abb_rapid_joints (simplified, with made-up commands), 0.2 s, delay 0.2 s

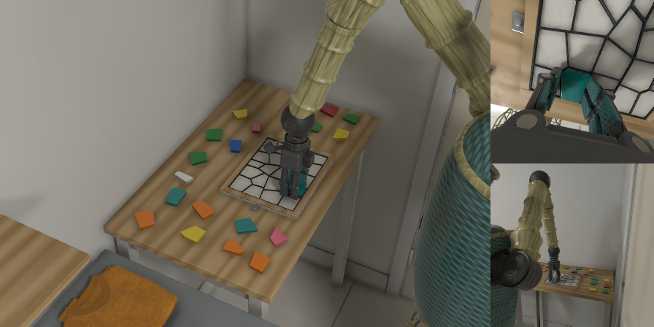R joints 144 -12 9 125 14 -17 -5, 580 -97 31, 0 0 -100, 10 -100 0, 46. Torso joints 635. Base. Camera 28 978 1173, 41 -63 -66, -84 -55 -1
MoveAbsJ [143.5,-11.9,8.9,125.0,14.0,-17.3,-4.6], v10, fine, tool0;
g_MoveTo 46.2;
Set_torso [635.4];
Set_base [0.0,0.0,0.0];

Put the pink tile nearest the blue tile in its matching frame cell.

g_MoveTo 52.4;
Set_base [0.1,0.0,0.0];
